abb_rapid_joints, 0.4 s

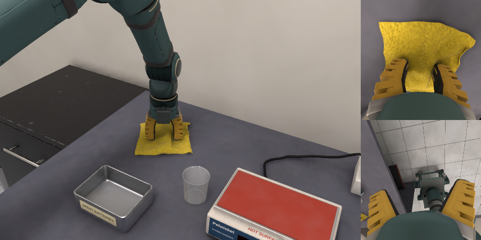R joints -35 42 -4 88 -16 62 41, 529 75 262, 0 0 -100, 0 -100 0, 87. L joints 60 40 -31 91 30 36 18, 144 707 14, 0 0 -100, 85 52 0, 46. Torso joints 107. Camera 530 104 537, -41 73 -56, 87 50 2
T_ROB_R: MoveAbsJ [-34.8,42.1,-4.2,88.0,-16.2,61.7,40.6], vmax, fine, tool0;
T_ROB_R: g_MoveTo 87.0;
T_ROB_L: MoveAbsJ [59.6,40.4,-31.4,91.4,29.8,35.5,18.5], vmax, fine, tool0;
T_ROB_L: g_MoveTo 45.5;
Set_torso [107.5];

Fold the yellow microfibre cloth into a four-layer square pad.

T_ROB_R: MoveAbsJ [-34.8,42.2,-4.2,87.9,-16.2,61.7,40.7], vmax, fine, tool0;
T_ROB_L: MoveAbsJ [59.6,40.6,-31.3,91.4,29.9,35.4,18.5], vmax, fine, tool0;
T_ROB_L: g_MoveTo 42.6;
